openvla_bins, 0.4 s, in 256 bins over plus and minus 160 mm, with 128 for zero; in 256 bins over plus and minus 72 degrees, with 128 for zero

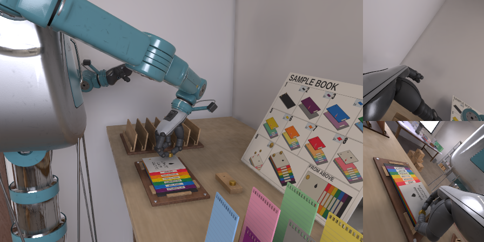R -35 105 999, 1 97 26, -77 17 -62, 4, tips 17 33 106, 19 59 107, 6 45 63. L -154 -176 1237, 75 22 -62, -63 51 -59, 96, tips 15 12 123, 21 -106 124, 4 -106 125. Base. Camera 384, -1 -97 -25

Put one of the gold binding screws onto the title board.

129 128 130 129 216 152 0 128 128 128 128 128 128 128 128 128 128 128 128 128 128 128 255 128 128 128 128 128 128 128 128 128 128 128 128
